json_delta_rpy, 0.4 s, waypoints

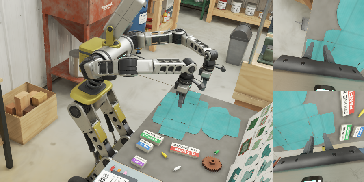R 515 -108 154, -1 0 -100, 6 -100 0, 31. L 543 239 82, 0 0 -100, 10 -99 0, 32. Base. Camera 842 -1420 1020, -34 78 -53, 89 45 9

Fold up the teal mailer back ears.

{"right": {"position": {"x": 58.3, "y": -21.4, "z": -75.6}, "rotation": {"roll": -0.3, "pitch": -0.4, "yaw": 1.9}, "grip": 0.00}, "left": {"position": {"x": 5.7, "y": -3.7, "z": -18.5}, "grip": 0.00}}
